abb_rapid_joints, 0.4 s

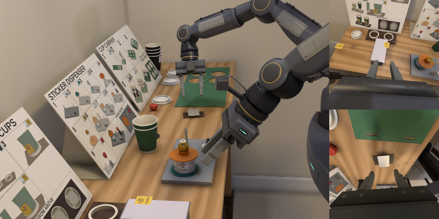R joints 33 53 16 52 -7 84 -120, 554 -376 883, -9 47 -88, -98 -17 0, 56. L joints 12 -3 4 132 109 -13 55, 434 291 997, 67 6 -74, 9 -100 0, 34. Torso joints 492. Base. Camera 349 1086 1444, 19 -90 -39, -98 -18 -7
T_ROB_R: MoveAbsJ [32.7,52.7,15.9,52.3,-7.3,83.6,-119.9], vmax, fine, tool0;
T_ROB_R: g_MoveTo 56.3;
T_ROB_L: MoveAbsJ [12.5,-2.7,4.5,132.2,108.9,-12.9,54.7], vmax, fine, tool0;
T_ROB_L: g_MoveTo 33.7;
Set_torso [492.3];
Set_base [0.0,0.0,0.0];

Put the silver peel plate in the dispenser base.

T_ROB_R: MoveAbsJ [32.9,53.8,15.8,50.5,-7.7,84.2,-120.7], vmax, fine, tool0;
